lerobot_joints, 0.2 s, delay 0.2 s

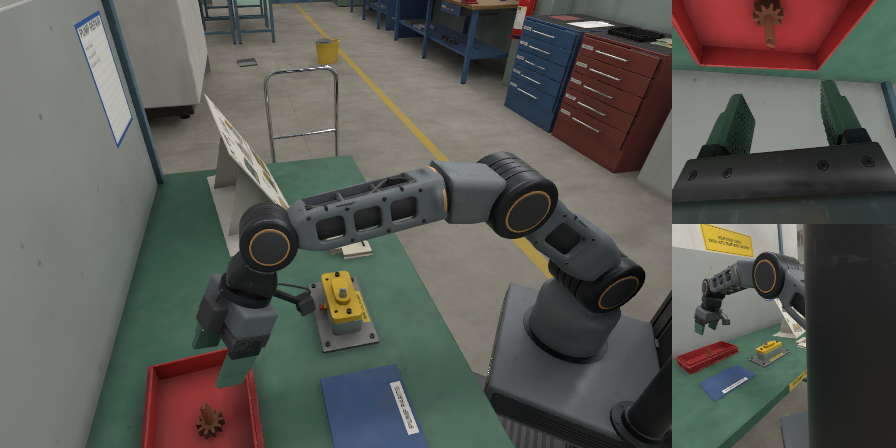R joints -41 43 54 14 56 151, 534 466 165, 22 46 -86, -91 42 -1, 65. Torso joints 381. Base. Camera 241 696 633, 36 -72 -59, -90 -44 -1
{"j1.pos": -41.3, "j2.pos": 42.5, "j3.pos": 54.2, "j4.pos": 14.0, "j5.pos": 55.6, "j6.pos": 151.2, "grip.pos": 70, "t1.pos": 380.7, "forward.pos": 0.0, "left.pos": 0.0, "turn_left.pos": 0.0}

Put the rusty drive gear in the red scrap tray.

{"j1.pos": -41.3, "j2.pos": 39.5, "j3.pos": 56.6, "j4.pos": 13.8, "j5.pos": 56.4, "j6.pos": 151.5, "grip.pos": 100, "t1.pos": 380.7, "forward.pos": 0.0, "left.pos": 0.0, "turn_left.pos": 0.0}
